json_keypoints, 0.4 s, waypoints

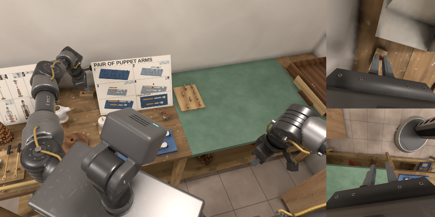R 420 -330 312, 0 0 -100, -84 54 0, 28. L 591 596 53, 13 -16 -98, -78 -63 0, 11. Base. Camera -42 -122 1047, 56 22 -80, 41 -91 5
{"right": {"points": [420.3, -330.3, 431.9, 440.5, -342.9, 311.9, 400.5, -317.2, 311.9]}, "left": {"points": [575.0, 614.9, 170.8, 578.7, 585.9, 53.4, 602.5, 605.1, 53.4]}, "base": [0.0, 0.0, 0.000]}

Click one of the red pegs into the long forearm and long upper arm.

{"right": {"points": [420.1, -330.2, 432.0, 440.4, -342.8, 312.0, 400.3, -317.1, 312.0]}, "left": {"points": [568.3, 616.9, 203.6, 576.1, 591.2, 86.3, 591.6, 603.8, 86.2]}}
